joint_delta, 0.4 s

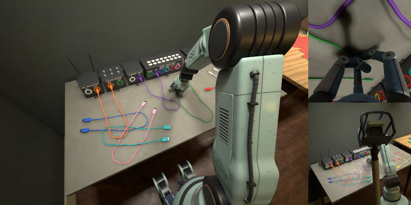R joints 21 23 106 12 26 -17, 483 -181 0, 24 -6 -97, 94 -23 25, 8, tips 0 18 110, 10 6 133, -2 -6 129. Torso joints 166. Base. Camera 48 180 589, 56 -25 -79, -41 -91 0

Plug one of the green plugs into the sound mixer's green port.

R500501500499499500520t500460523i507503500m480520504
